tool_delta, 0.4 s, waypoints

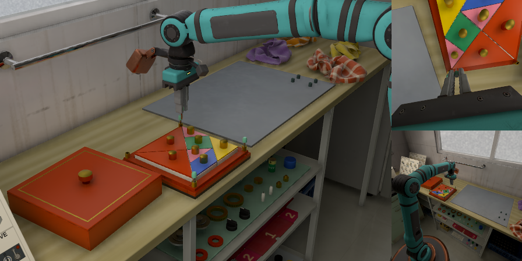R -36 591 1286, 1 100 0, -56 1 -83, 11. Base. Camera 1507, 0 46 89, 100 -1 0

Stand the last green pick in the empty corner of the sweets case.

R462663502499500500489 B500500500
